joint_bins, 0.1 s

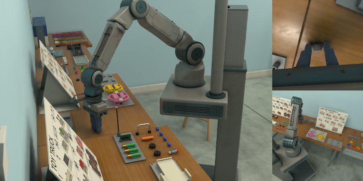R joints -42 46 16 94 -17 42 11, 394 442 18, -1 1 -100, 81 -58 -1, 27. Torso joints 471. Base. Camera -95 1601 674, 24 -90 -37, -97 -25 -3

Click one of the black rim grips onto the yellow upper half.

128 128 128 128 128 128 128 32 128 128 128 128
